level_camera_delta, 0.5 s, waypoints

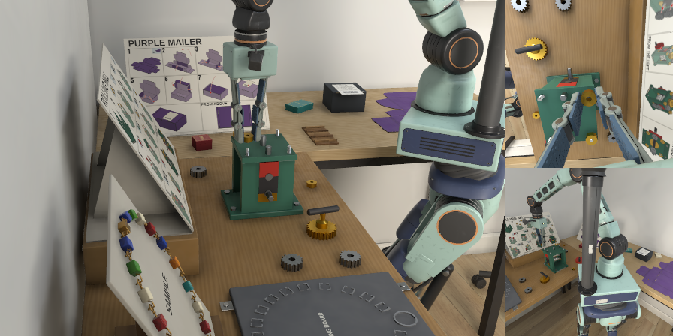R 1 426 1148, -1 100 0, -92 -1 -39, 24. Base. Camera 633, 1 41 91, 100 -3 0

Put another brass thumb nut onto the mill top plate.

R501501508501493500477 B499500500
